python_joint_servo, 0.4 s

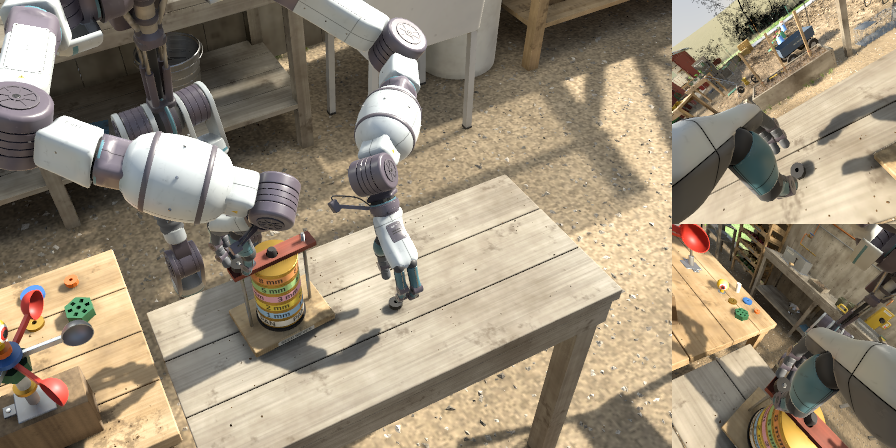R joints 107 27 -113 84 121 -100 -142, 624 -126 1019, -1 0 -100, -97 -26 1, 26, tips 22 36 154, 34 80 155, 9 83 155. L joints 58 42 -64 96 30 -62 52, 744 177 858, 1 0 -100, -100 5 -1, 50, tips 22 -23 153, 33 -94 155, 9 -93 154. Torso joints 547. Base. Camera 1568 -449 2088, -61 36 -71, 55 83 -5
right.servo_j([1.869, 0.463, -1.974, 1.462, 2.108, -1.738, -2.482])
right.gripper.move(0.026)
right.move_thumb(0.022, 0.036, 0.154)
right.move_index(0.034, 0.080, 0.155)
right.move_middle(0.009, 0.083, 0.155)
left.servo_j([1.017, 0.733, -1.109, 1.680, 0.525, -1.089, 0.904])
left.gripper.move(0.050)
left.move_thumb(0.022, -0.023, 0.153)
left.move_index(0.033, -0.094, 0.155)
left.move_middle(0.009, -0.093, 0.154)
torso.move(0.547)
base.move(0.000, 0.000, 0.000)

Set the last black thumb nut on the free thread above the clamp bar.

right.servo_j([1.850, 0.565, -1.953, 1.465, 2.264, -1.534, -2.077])
right.gripper.move(0.006)
right.move_thumb(0.025, 0.069, 0.141)
right.move_index(0.032, 0.063, 0.149)
right.move_middle(0.008, 0.064, 0.147)
left.servo_j([1.016, 0.732, -1.109, 1.679, 0.525, -1.089, 0.905])
left.move_index(0.033, -0.093, 0.155)
